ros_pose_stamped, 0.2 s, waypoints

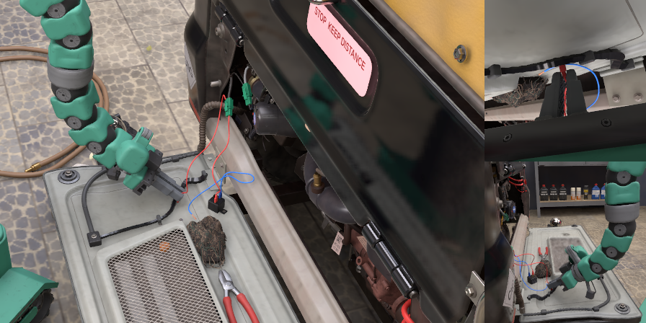R 427 -465 30, 21 -79 -58, 97 26 0, 6. Camera -773 -1098 1242, 72 29 -63, 42 -91 6
pose: {position: {x: 0.4273, y: -0.4649, z: 0.0297}, orientation: {x: 0.542, y: 0.703, z: -0.279, w: 0.365}}
gripper: {position: 0.0055}

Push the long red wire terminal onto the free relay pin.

pose: {position: {x: 0.4280, y: -0.4672, z: 0.0355}, orientation: {x: 0.545, y: 0.705, z: -0.275, w: 0.362}}
gripper: {position: 0.0000}
